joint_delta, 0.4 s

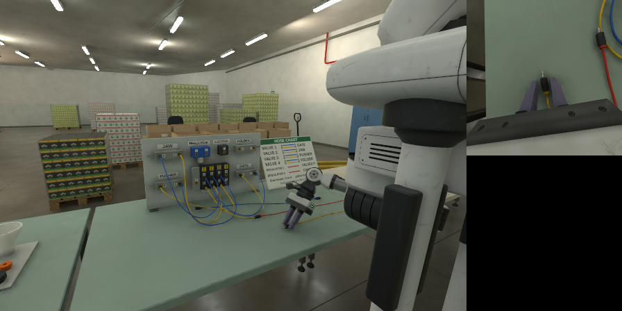R joints 90 71 -90 120 105 -83 -63, 598 -73 16, -3 58 -81, 100 3 -1, 25. Torso joints 607. Base. Camera -26 490 475, 87 -44 -21, -44 -90 1

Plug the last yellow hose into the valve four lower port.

R502499501501500500498475 B500500500
